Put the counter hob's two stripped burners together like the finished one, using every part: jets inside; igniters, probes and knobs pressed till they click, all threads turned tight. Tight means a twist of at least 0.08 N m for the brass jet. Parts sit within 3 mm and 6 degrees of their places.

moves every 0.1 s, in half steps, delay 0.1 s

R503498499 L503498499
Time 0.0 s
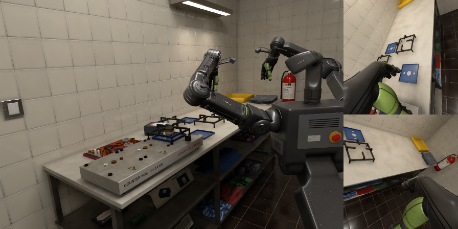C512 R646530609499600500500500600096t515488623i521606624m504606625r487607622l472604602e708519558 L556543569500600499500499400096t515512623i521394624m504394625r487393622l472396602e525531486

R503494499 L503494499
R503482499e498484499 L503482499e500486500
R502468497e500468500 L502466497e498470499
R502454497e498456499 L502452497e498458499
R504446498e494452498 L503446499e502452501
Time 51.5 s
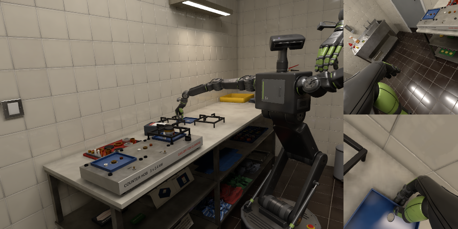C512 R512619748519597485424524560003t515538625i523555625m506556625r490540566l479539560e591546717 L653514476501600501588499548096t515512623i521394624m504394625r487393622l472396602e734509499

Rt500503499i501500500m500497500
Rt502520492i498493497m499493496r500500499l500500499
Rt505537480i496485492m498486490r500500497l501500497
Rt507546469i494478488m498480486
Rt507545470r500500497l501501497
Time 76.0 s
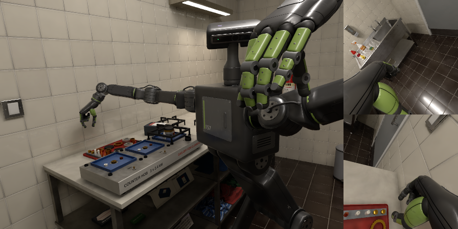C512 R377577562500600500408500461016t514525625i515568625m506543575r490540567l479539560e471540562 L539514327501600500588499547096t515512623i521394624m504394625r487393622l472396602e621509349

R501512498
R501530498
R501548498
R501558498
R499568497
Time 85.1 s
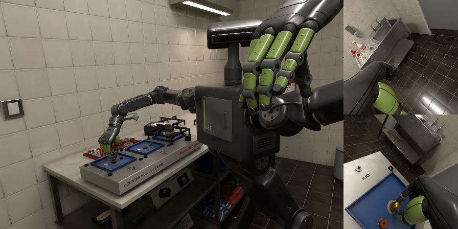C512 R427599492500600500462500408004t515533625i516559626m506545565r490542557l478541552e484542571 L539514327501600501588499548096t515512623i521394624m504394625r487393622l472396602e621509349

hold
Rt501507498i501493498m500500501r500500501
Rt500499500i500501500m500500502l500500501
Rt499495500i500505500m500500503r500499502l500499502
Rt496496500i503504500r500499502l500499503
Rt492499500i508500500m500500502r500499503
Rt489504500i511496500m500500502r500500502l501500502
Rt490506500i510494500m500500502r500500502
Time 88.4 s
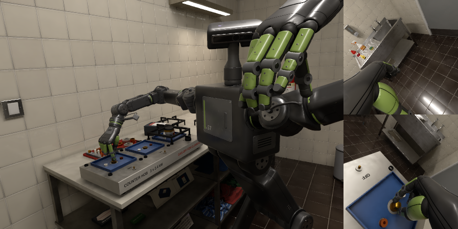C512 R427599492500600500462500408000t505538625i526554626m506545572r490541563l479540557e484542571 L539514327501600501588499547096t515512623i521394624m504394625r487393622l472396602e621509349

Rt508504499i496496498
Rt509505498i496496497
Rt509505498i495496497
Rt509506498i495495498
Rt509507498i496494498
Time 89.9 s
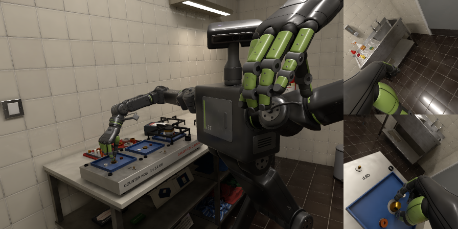C512 R427599492500600500462500408004t504533625i528560626m506545572r490541563l479540557e484542571 L539514327501600501588499547096t515512623i521394624m504394625r487393622l472396602e621509349

Rt503508500i497492499
Rt507509499i494491498
Rt508505500i496494499
hold
Rt508504499i497496498
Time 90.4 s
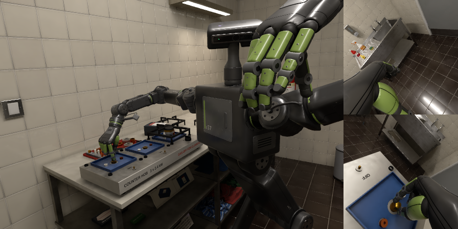C512 R427599492500600500462500408000t505538625i525554626m506545572r490541563l479540557e484542571 L539514327501600501588499548096t515512623i521394624m504394625r487393622l472396602e621509349

Rt508504499i496496498
Rt509505498i495496497
Rt509505498i495495497
Rt510506497i496494497
Rt509507498i497493498
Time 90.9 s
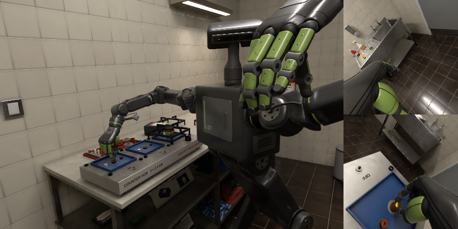C512 R428599492500600500462500408002t509534625i520559626m506545572r490541563l479540557e484542571 L539514327501600501588499548096t515512623i521394624m504394625r487393622l472396602e621509349

Rt508508498i498492498
Rt504500500i498500500
Rt502497500i498503500
Rt501495500i499504500
Rt498497500i502503500
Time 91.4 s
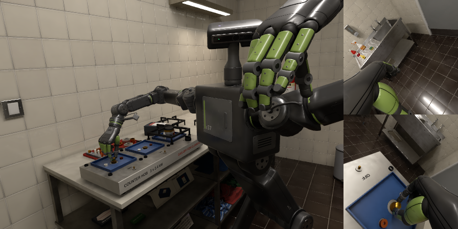C512 R427599492500600500462500408008t516531625i515562626m506545572r490541563l479540557e484542571 L539514327501600501588499548096t515512623i521394624m504394625r487393622l472396602e621509349

Rt493499500i507501500
Rt488504500i511497500
Rt488507500i511494500
Rt494507499i506493499
Rt501508499i500492498
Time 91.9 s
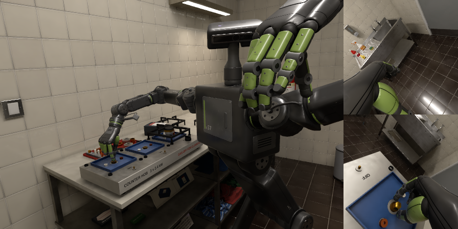C512 R427599492500600500462500408004t503533625i528560626m506545572r490541563l479540557e484542571 L539514327501600501588499547096t515512623i521394624m504394625r487393622l472396602e621509349

Rt507509499i496491498
Rt508508499i495492498
Rt507504500i496495499
Rt507504499i496496498
Rt508504499
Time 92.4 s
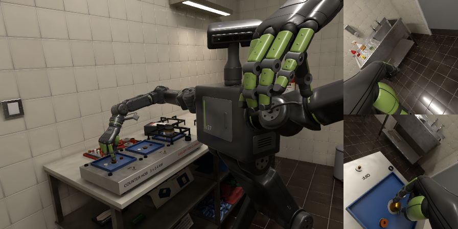C512 R428599492500600500462500408000t505538625i525555626m506545572r490541563l479540557e484542571 L539514327501600501588499548096t515512623i521394624m504394625r487393622l472396602e621509349

Rt509504499i496496498
Rt510505499i496495498
Rt510506498i495495497
Ri495494497
Rt508508497
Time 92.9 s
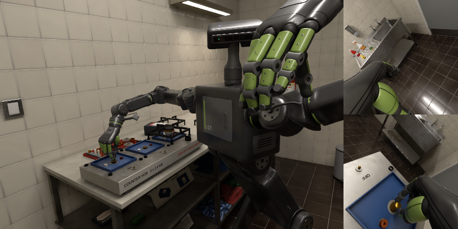C512 R428599492500600500462500408003t511534625i518559626m506545572r490541563l479540557e484542571 L539514327501600501588499548096t515512623i521394624m504394625r487393622l472396602e621509349

Rt507508498
Rt504498500i499501500
Rt502495500i499504500
Rt500496500i500504500
Rt495498500i505502500
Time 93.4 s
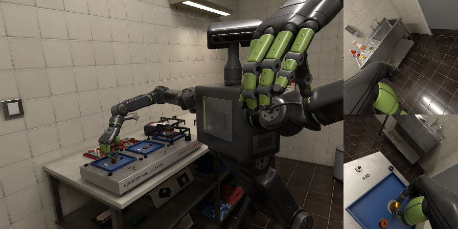C512 R427599492500600500462500408009t516530625i515563626m506545572r490541563l479540557e484542571 L539514327501600501588499548096t515512623i521394624m504394625r487393622l472396602e621509349

Rt490502500i510499500
R500500500t488506500i512495500
Rt491507500i508493500
Rt498507499i502493499
Rt505508499i497492498
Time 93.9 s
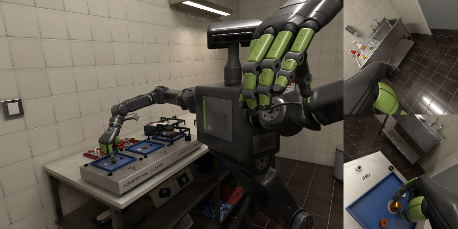C512 R427599492500600500462500408000t502536625i528557626m506545572r490541563l479540557e484542571 L539514327501600501588499547096t515512623i521394624m504394625r487393622l472396602e621509349

Rt508509499i495491498
Rt507505500i496494499
Rt507504500i497495499
Ri496496498
Rt508504499
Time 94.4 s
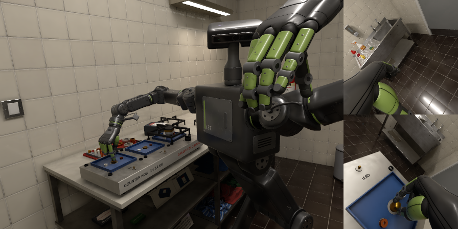C512 R427599492500600500462500408000t506537625i525555626m506545572r490541563l479540557e484542571 L539514327501600501588499548096t515512623i521394624m504394625r487393622l472396602e621509349

Rt509505498i495496497
Rt510505498
Rt510506498i496494498
Rt509507498i496493498
hold
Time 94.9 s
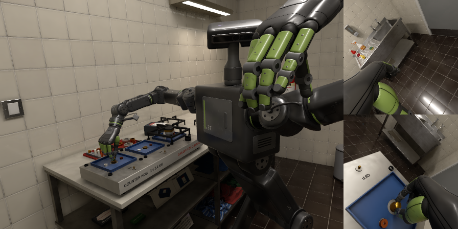C512 R427599492500600500462500408003t512534625i518559626m506545572r490541563l479540557e484542571 L539514327501600501588499548096t515512623i521394624m504394625r487393622l472396602e621509349

Rt504499500i498501500
Rt503496499i499503499
Rt502496499i500504499
Rt497497500i503503500
Rt491500500i508500500
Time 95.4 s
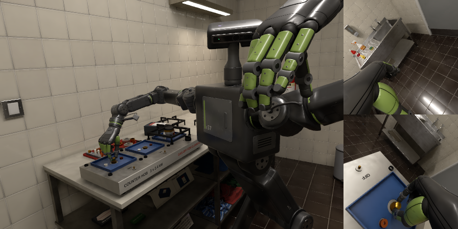C512 R427599492500600500462500408010t515529624i517563625m506545572r490541563l479540557e484542571 L539514327501600501588499548096t515512623i521394624m504394625r487393622l472396602e621509349

Rt487504500i511496500
Rt489507500i510494500
Rt495507500i504493500
Rt503508500i499492499
Rt507509499i495491498
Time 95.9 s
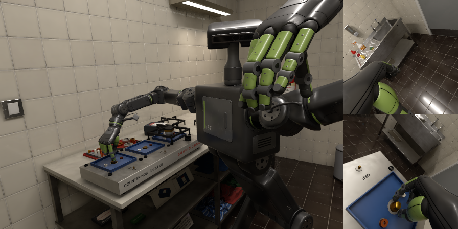C512 R427599492500600500462500408000t503537625i528555626m506545572r490541563l479540557e484542571 L539514327501600501588499548096t515512623i521394624m504394625r487393622l472396602e621509349

Rt508506499
hold
Rt508504499i497496498
Ri496496498
Rt508504499i495496498
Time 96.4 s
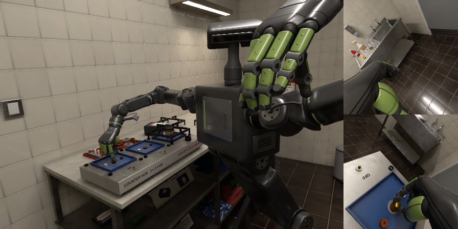C512 R427599492500600500462500408000t506537625i524556626m506545572r490541563l479540557e484542571 L539514327501600501588499548096t515512623i521394624m504394625r487393622l472396602e621509349

Rt509505498i495495497
Rt509506498i495494497
Rt509507498
Rt508508498i497492498
Rt505500500i498500500
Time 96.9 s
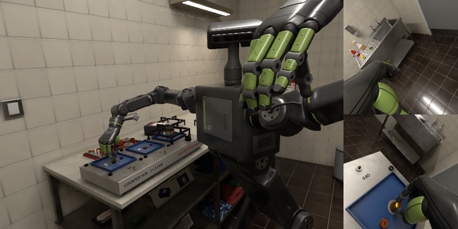C512 R427599492500600500462500408004t513533625i517560626m506545572r490541563l479540557e484542571 L539514327501600501588499548096t515512623i521394624m504394625r487393622l472396602e621509349

Rt503498500i498502500
Rt502496500i500504500
Rt499496500i501503500
Rt494498500i506501500
Rt489503500i511498500
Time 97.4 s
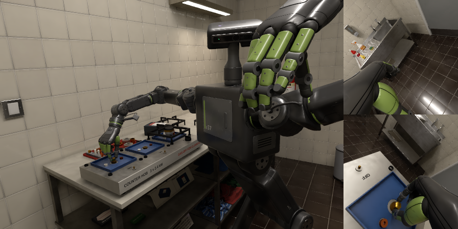C512 R427599492500600500462500408010t514529625i517563626m506545572r490541563l479540557e484542571 L539514327501600501588499547096t515512623i521394624m504394625r487393622l472396602e621509349

Rt488506500i512494500
Rt492507499i507493499
Rt499508499i500493499
Rt506509499i496492498
Rt508509499i495491498
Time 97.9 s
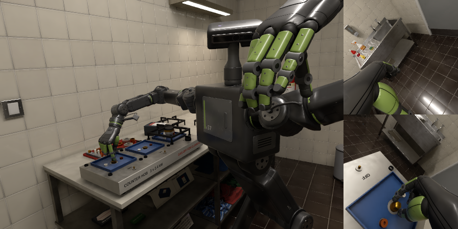C512 R427599492500600500462500408000t504538624i527554625m506545572r490541563l479540557e484542571 L539514327501600501588499548096t515512623i521394624m504394625r487393622l472396602e621509349

Rt508505500i497495499
Ri496496498
Rt508504499
Rt509504499i496496498
Rt509505498i496495498
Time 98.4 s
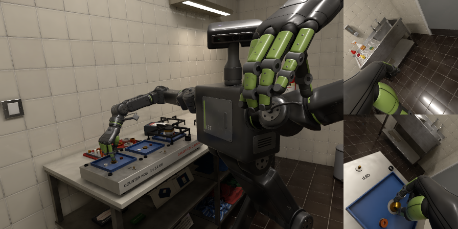C512 R427599492500600500462500408000t507536625i523556626m506545572r490541563l479540557e484542571 L539514327501600501588499548096t515512623i521394624m504394625r487393622l472396602e621509349

Rt509506498i495494498
Rt509507497i495494497
Rt509508497
hold
Rt504499500i499501500
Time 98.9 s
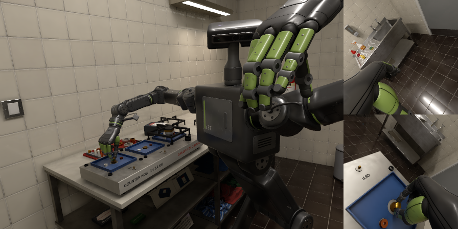C512 R427599492500600500462500408004t514533624i516560626m506545572r490541563l479540557e484542571 L539514327501600501588499548096t515512623i521394624m504394625r487393622l472396602e621509349

Rt503496500i499504500
Rt501495500
Rt496497500i504502500
Rt490501500i509499500
Rt488505500i512496500
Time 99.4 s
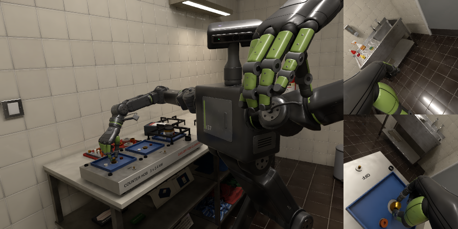C512 R427599492500600500462500408010t511529625i520563626m506545572r490541563l479540557e484542571 L539514327501600501588499547096t515512623i521394624m504394625r487393622l472396602e621509349

Rt490507500i510494500
Rt496507500i503493500
Rt503508499i497492498
Rt507509499i494491497
Rt508505500
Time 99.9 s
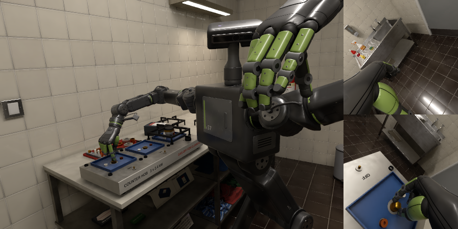C512 R427599492500600500462500408000t504538624i526554625m506545572r490541563l479540557e484542571 L539514327501600501588499548096t515512623i521394624m504394625r487393622l472396602e621509349

Ri497496499
Rt508504500i497496499
Rt508504499i496496498
Rt509505498i496495497
Rt509505498i495495498
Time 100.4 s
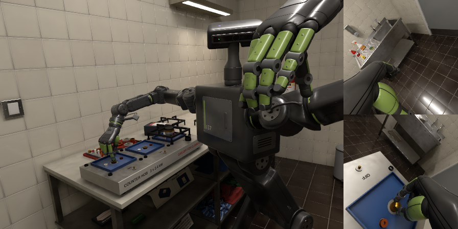C512 R427599492500600500462500408000t507536625i522557626m506545572r490541563l479540557e484542571 L539514327501600501588499548096t515512623i521394624m504394625r487393622l472396602e621509349

Rt510506498i496494498
Ri496493498
Rt508508497
Rt504500500i498500500
Rt503497500i499503500
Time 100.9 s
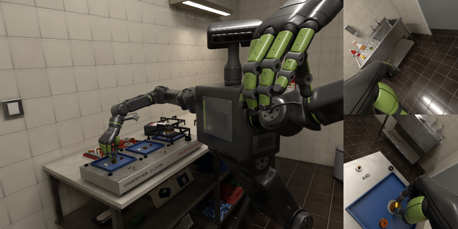C512 R427599492500600500462500408004t514533625i516560626m506545572r490541563l479540557e484542571 L539514327501600501588499548096t515512623i521394624m504394625r487393622l472396602e621509349

Rt502496500i499504500
Rt498497499i502503499
Rt492499499i507501499
Rt488503500i511497500
Rt488506500i511494500
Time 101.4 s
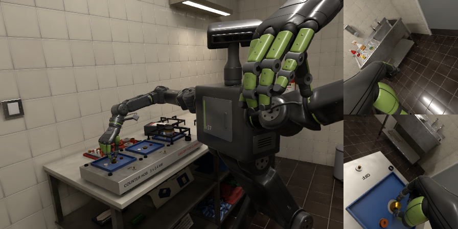C512 R427599492500600500462500408009t508530624i523563626m506545572r490541563l479540557e484542571 L539514327501600501588499547096t515512623i521394624m504394625r487393622l472396602e621509349

Rt494507500i506493500
Rt501508500i500492499
Rt506509499i495491498
Rt508508499i495492498
Rt507504500i496495499
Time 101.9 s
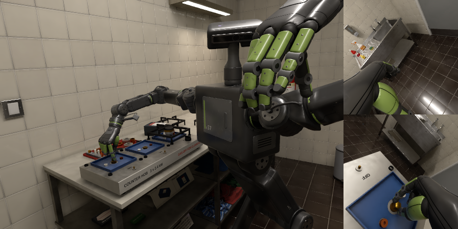C512 R427599492500600500462500408000t505539624i526554626m506545572r490541563l479540557e484542571 L539514327501600501588499547096t515512623i521394624m504394625r487393622l472396602e621509349

Rt508504499i497496498
Rt508504499i496496498
R500500500t509504499i496496498
Rt509505498i495495497
Rt509506498i495495497
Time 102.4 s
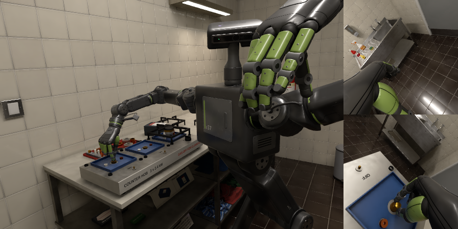C512 R427599492500600500462500408001t508535625i522557626m506545572r490541563l479540557e484542571 L539514327501600501588499548096t515512623i521394624m504394625r487393622l472396602e621509349

Rt509507498
Rt508508498i497493498
Rt507509498
Rt504498500i498501500
Rt502495500i499504500
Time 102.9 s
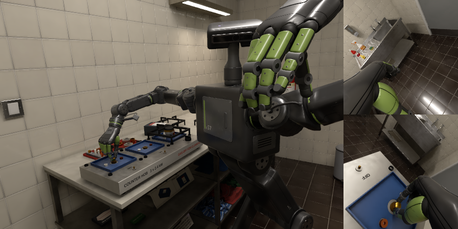C512 R427599492500600500462500408004t515533625i516560626m506545572r490541563l479540557e484542571 L539514327501600501588499548096t515512623i521394624m504394625r487393622l472396602e621509349

Ri501504500
Rt495498500i505502500
Rt490502500i510498500
Rt487506500i511495500
Rt491507499i508493499
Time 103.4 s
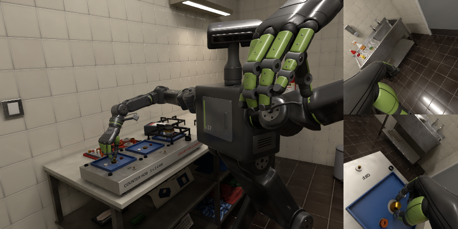C512 R427599492500600500462500408007t506531625i525561626m506545572r490541563l479540557e484542571 L539514327501600501588499547096t515512623i521394624m504394625r487393622l472396602e621509349

Rt498508499i502493499
Rt505508499i497492498
Rt508509499i495491498
Rt508505500i496495499
hold
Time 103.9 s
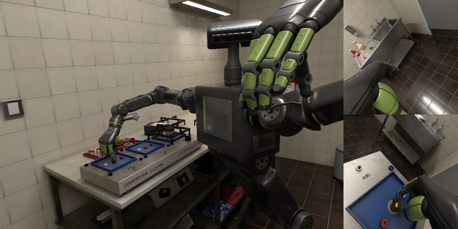C512 R427599492500600500462500408000t505538625i525554626m506545572r490541563l479540557e484542571 L539514327501600501588499548096t515512623i521394624m504394625r487393622l472396602e621509349

Rt508504499i497496498
Rt508504499i496496498
Rt509505498i495496497
Rt509505498i495495497
Rt510506498i496494498
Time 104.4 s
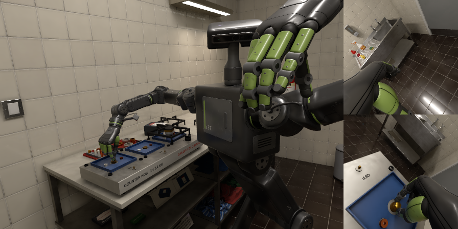C512 R428599492500600500462500408002t509535625i520558626m506545572r490541563l479540557e484542571 L539514327501600501588499548096t515512623i521394624m504394625r487393622l472396602e621509349

Ri497493498
Rt508508498
Rt504499500i498500500
Rt503496500i499503500
Rt501496500i499504500
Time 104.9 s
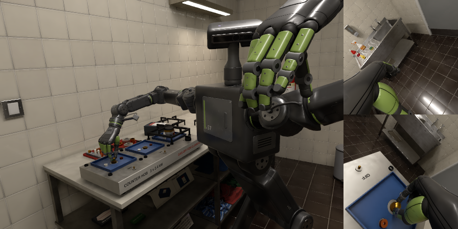C512 R427599492500600500462500408006t515532625i516561626m506545572r490541563l479540557e484542571 L539514327501600501588499548096t515512623i521394624m504394625r487393622l472396602e621509349

Rt497497499i503503499
Rt492500500i508500500
Rt488504500i512496500
Rt488507500i510494500
Rt495508499i505493499
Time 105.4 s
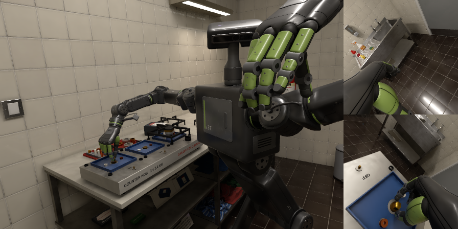C512 R427599492500600500462500408005t504532625i528560626m506545572r490541563l479540557e484542571 L539514327501600501588499547096t515512623i521394624m504394625r487393622l472396602e621509349

Rt502508500i498492499
Rt507509499i495491498
Rt508505500i495494499
Rt508504499
Ri497496498
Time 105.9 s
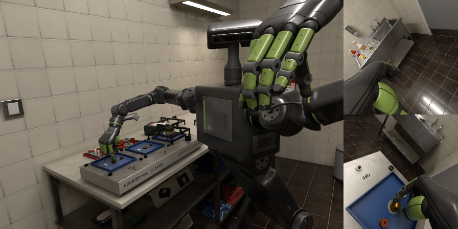C512 R427599492500600500462500408000t505538625i525555626m506545572r490541563l479540557e484542571 L539514327501600501588499548096t515512623i521394624m504394625r487393622l472396602e621509349

Rt508504499i496496498
Rt509505499
Rt509505498i495495497
Rt509506498i495494497
Rt509507498
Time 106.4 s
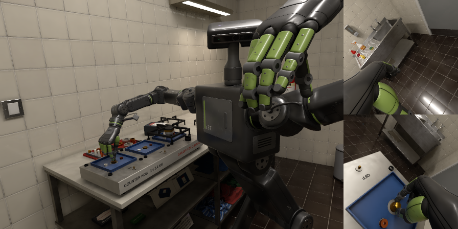C512 R427599492500600500462500408002t510534625i519558626m506545572r490541563l479540557e484542571 L539514327501600501588499548096t515512623i521394624m504394625r487393622l472396602e621509349

Rt508508498i497492498
Rt505500500i498500500
Rt503498500i498502500
Rt502496499i499504499
Rt499496499i501503499
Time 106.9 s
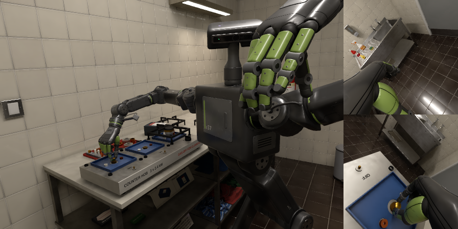C512 R427599492500600500462500408007t515531625i515562626m506545572r490541563l479540557e484542571 L539514327501600501588499548096t515512623i521394624m504394625r487393622l472396602e621509349

Rt494498500i506501500
Rt489503500i511498500
R500500500t488506500i512495500
Rt492507500i507494500
Rt499508500i501493499
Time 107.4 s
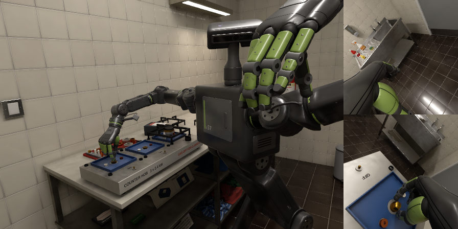C512 R427599492500600500462500408003t503534625i528559626m506545572r490541563l479540557e484542571 L539514327501600501588499547096t515512623i521394624m504394625r487393622l472396602e621509349

Rt506509499i496491498
Rt508509499i495491498
Rt508504500i496495499
hold
Rt508504499i496496498
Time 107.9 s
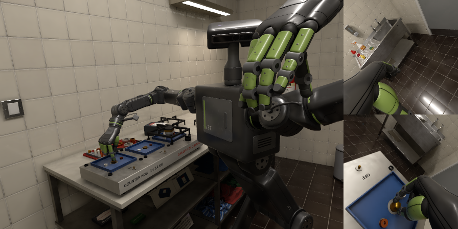C512 R427599492500600500462500408000t505538625i525554626m506545572r490541563l479540557e484542571 L539514327501600501588499548096t515512623i521394624m504394625r487393622l472396602e621509349

Rt509504499i496496498
Rt509505498i495495497
Rt510506498
Ri496494497
Rt509508498i497493498
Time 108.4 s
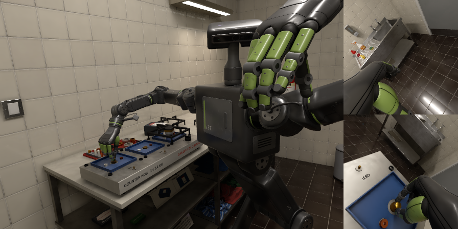C512 R427599492500600500462500408003t511534625i519559626m506545572r490541563l479540557e484542571 L539514327501600501588499548096t515512623i521394624m504394625r487393622l472396602e621509349

hold
Rt504499500i498501500
Rt503496499i499504499
Rt501496499
Rt496497500i504503500
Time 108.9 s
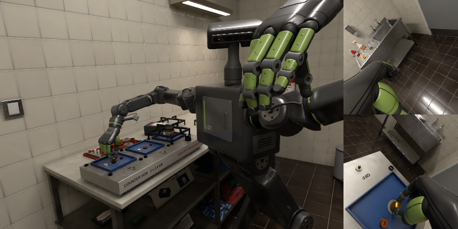C512 R427599492500600500462500408008t516530624i516562625m506545572r490541563l479540557e484542571 L539514327501600501588499548096t515512623i521394624m504394625r487393622l472396602e621509349

Rt490501500i509499500
Rt488505500i512495500
Rt490507500i510494500
Rt496507500i503493500
Rt503508500i497492499
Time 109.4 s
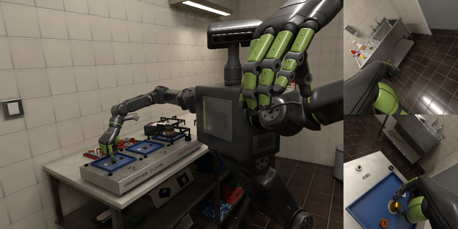C512 R427599492500600500462500408001t502535625i529558626m506545572r490541563l479540557e484542571 L539514327501600501588499548096t515512623i521394624m504394625r487393622l472396602e621509349

Rt507509499i494491498
Rt508505499
Ri497496498
Rt508504499i497496498
Rt508504499i496496498
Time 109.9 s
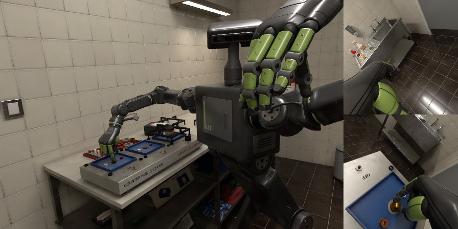C512 R427599492500600500462500408000t506537625i525555626m506545572r490541563l479540557e484542571 L539514327501600501588499548096t515512623i521394624m504394625r487393622l472396602e621509349

Rt509505499i496495498
Rt509505498i495495497
Rt510506498
Ri496493498
Rt508508498
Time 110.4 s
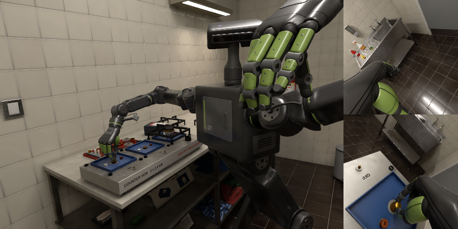C512 R427599492500600500462500408004t512533625i518559626m506545572r490541563l479540557e484542571 L539514327501600501588499548096t515512623i521394624m504394625r487393622l472396602e621509349

Rt504500500i498500500
Rt503497500i499503500
Rt501496499i499504499
Rt498497499i502503499
Rt492499500i507501500
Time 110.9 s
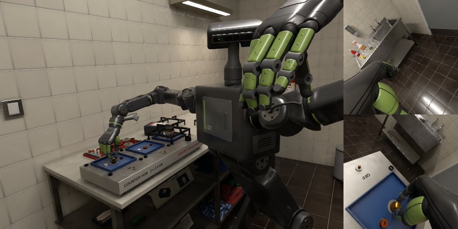C512 R427599492500600500462500408009t515530624i516563625m506545572r490541563l479540557e484542571 L539514327501600501588499548096t515512623i521394624m504394625r487393622l472396602e621509349

Rt488503500i511497500
Rt488506500i511494500
Rt494507500i506493500
Rt501508500i500493499
Rt506509499i495491498
